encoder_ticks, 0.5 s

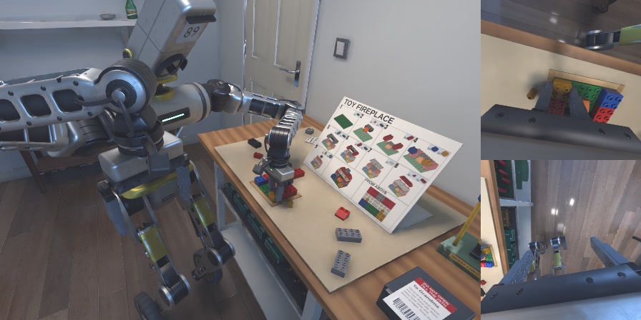R joints 136 49 -112 101 121 -98 49, 402 -233 283, 0 0 -100, 0 -100 0, 110. L joints 62 54 -69 125 -105 98 -43, 352 198 37, 0 1 -100, -94 33 0, 31. Torso joints 344. Base. Camera 741 -378 588, -59 62 -52, 72 69 1
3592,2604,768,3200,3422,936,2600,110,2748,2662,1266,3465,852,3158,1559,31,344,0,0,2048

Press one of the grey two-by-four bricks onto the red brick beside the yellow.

3593,2604,769,3198,3422,935,2600,110,2749,2663,1267,3465,858,3158,1558,41,344,0,0,2048
